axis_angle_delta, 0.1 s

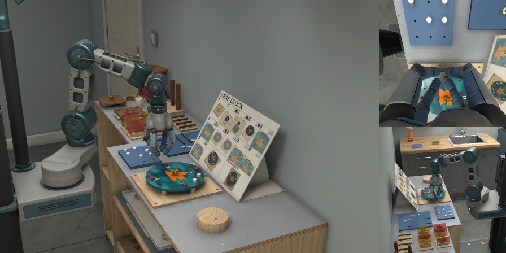R 427 -29 85, 0 0 -100, 72 -70 1, 21, tips 0 -20 158, 20 0 157, 0 20 157, -20 0 158. Base. Camera -140 -1639 871, 37 85 -38, 92 -39 0

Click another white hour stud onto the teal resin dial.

position: -1.5 5.1 0.0; rotation: 0.79 0.59 0.19 0.4; gripper: 2.1; thumb: 0.0 0.0 0.0; index: 0.0 0.0 0.0; middle: 0.0 -0.1 0.0; ring: 0.0 0.0 0.0
base: 0.0 0.0 0.0
